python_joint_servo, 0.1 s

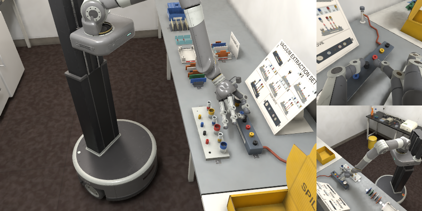R joints -33 66 -23 96 36 -31 109, 802 88 99, 79 -16 -59, -18 -98 2, 22, tips 0 -24 176, 30 113 167, 0 22 178, -30 113 167. Torso joints 908. Base. Camera 1005 -917 1006, -42 62 -67, 84 54 -3
arm.servo_j([-0.569, 1.157, -0.405, 1.681, 0.623, -0.539, 1.899])
arm.gripper.move(0.022)
arm.move_thumb(0.000, -0.024, 0.176)
arm.move_index(0.030, 0.113, 0.167)
arm.move_middle(0.000, 0.022, 0.178)
arm.move_ring(-0.030, 0.113, 0.167)
torso.move(0.908)
base.move(0.000, 0.000, 0.000)

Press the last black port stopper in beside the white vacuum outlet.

arm.servo_j([-0.538, 1.086, -0.387, 1.796, 0.590, -0.605, 1.932])
arm.gripper.move(0.023)
arm.move_thumb(0.000, -0.025, 0.175)
arm.move_index(0.030, 0.119, 0.162)
arm.move_middle(0.000, 0.023, 0.178)
arm.move_ring(-0.030, 0.120, 0.161)
